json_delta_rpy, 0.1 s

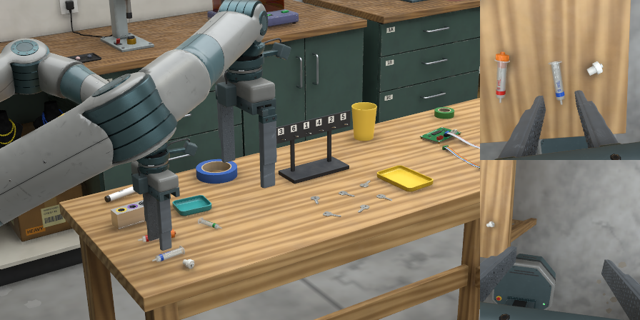R 699 -233 314, 0 0 -100, 0 -100 0, 128. L 645 70 54, -1 0 -100, 7 -100 0, 45. Camera 60 -1370 857, 45 81 -38, 87 -49 -4

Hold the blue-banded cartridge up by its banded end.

{"left": {"position": {"x": 0.3, "y": -0.1, "z": -0.2}}}
